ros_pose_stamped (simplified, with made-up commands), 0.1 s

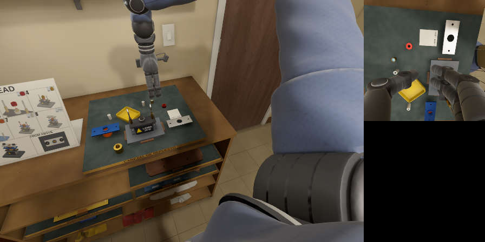R 709 -299 169, -5 2 -100, -96 27 6, 26, tips 0 -25 176, 15 24 178, -15 24 178. Base. Camera 123 -54 588, 58 -41 -70, -57 -82 0
pose: {position: {x: 0.7086, y: -0.2988, z: 0.1695}, orientation: {x: 0.602, y: -0.798, z: -0.025, w: 0.013}}
gripper: {position: 0.0257}
thumb: {thumb_x: 0.0000, thumb_y: -0.0247, thumb_z: 0.1764}
index: {index_x: 0.0152, index_y: 0.0235, index_z: 0.1783}
middle: {middle_x: -0.0152, middle_y: 0.0236, middle_z: 0.1783}
base: {forward: 0.0000, left: 0.0000, turn_left: 0.000}

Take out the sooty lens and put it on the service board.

pose: {position: {x: 0.6843, y: -0.2587, z: 0.1943}, orientation: {x: 0.606, y: -0.795, z: -0.025, w: 0.017}}
thumb: {thumb_x: 0.0000, thumb_y: -0.0248, thumb_z: 0.1764}
index: {index_x: 0.0152, index_y: 0.0227, index_z: 0.1783}
middle: {middle_x: -0.0152, middle_y: 0.0234, middle_z: 0.1783}
